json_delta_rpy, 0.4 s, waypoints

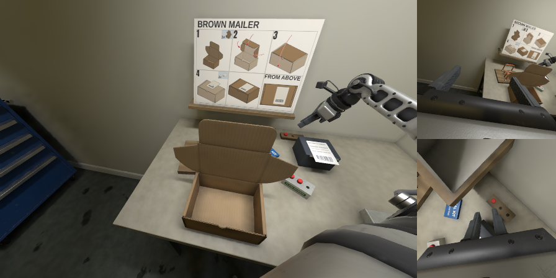R 419 -589 124, 43 18 -88, 40 -92 0, 25. L 314 294 377, 77 -56 -30, -58 -81 4, 110. Base. Head -22 42. Camera 118 -31 471, 69 -28 -67, -37 -93 0

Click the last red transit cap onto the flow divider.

{"right": {"position": {"x": 40.7, "y": -7.5, "z": -62.2}, "rotation": {"roll": -0.9, "pitch": 1.7, "yaw": -0.7}}, "left": {"position": {"x": 0.0, "y": -0.1, "z": -0.1}}, "head": {"pan": 0.1, "tilt": 0.0}}
